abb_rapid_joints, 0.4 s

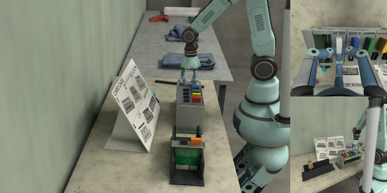R joints 9 2 131 5 45 -74, 301 -39 1003, -8 5 -100, 48 87 1, 4, tips 0 -12 141, 8 9 142, -3 4 139. Torso joints 285. Base. Camera 408 1546 1668, 7 -90 -42, -100 -8 1
MoveAbsJ [9.0,2.2,130.8,5.0,45.0,-73.7], vmax, fine, tool0;
g_MoveTo 3.5;
Set_thumb [0.0,-12.0,141.1];
Set_index [8.4,9.1,142.0];
Set_middle [-3.0,4.0,138.9];
Set_torso [284.7];
Set_base [0.0,0.0,0.0];

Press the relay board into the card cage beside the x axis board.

MoveAbsJ [8.5,3.8,131.9,4.5,42.4,-72.9], vmax, fine, tool0;
g_MoveTo 43.9;
Set_thumb [0.0,21.1,114.1];
Set_index [-30.3,-17.2,93.4];
Set_middle [29.7,-17.0,99.1];
Set_torso [283.6];
Set_base [0.1,0.1,0.0];
